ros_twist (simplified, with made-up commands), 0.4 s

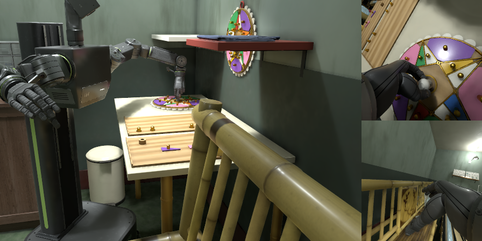R 390 -575 259, 72 1 -69, 53 -65 54, 81, tips 13 -10 103, 18 89 104, 3 90 105, -11 90 102, -24 88 86. L 281 645 53, -7 40 -91, -16 90 41, 24, tips 12 -21 105, 20 -57 106, 5 -58 105, -9 -35 47, -18 -35 43. Base. Camera 815 -1084 437, -27 92 -29, 96 29 1

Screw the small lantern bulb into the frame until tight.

right_twist: {linear: {x: 0.000, y: 0.000, z: 0.000}, angular: {x: 0.00, y: 0.00, z: 0.00}}
right_gripper: {position: 0.081}
right_thumb: {thumb_x: 0.000, thumb_y: 0.000, thumb_z: 0.000}
right_index: {index_x: 0.000, index_y: 0.000, index_z: 0.000}
right_middle: {middle_x: 0.000, middle_y: 0.000, middle_z: 0.000}
right_ring: {ring_x: 0.000, ring_y: 0.000, ring_z: 0.000}
right_little: {little_x: 0.000, little_y: 0.000, little_z: 0.000}
left_twist: {linear: {x: 0.006, y: -0.001, z: 0.000}, angular: {x: 0.00, y: 0.00, z: 0.80}}
left_gripper: {position: 0.028}
left_thumb: {thumb_x: -0.002, thumb_y: 0.034, thumb_z: 0.007}
left_index: {index_x: 0.003, index_y: -0.018, index_z: 0.003}
left_middle: {middle_x: 0.000, middle_y: -0.019, middle_z: 0.006}
left_ring: {ring_x: 0.000, ring_y: 0.000, ring_z: 0.000}
left_little: {little_x: 0.000, little_y: 0.000, little_z: 0.000}
cmd_vel: {linear: {x: 0.000, y: 0.000}, angular: {z: 0.000}}
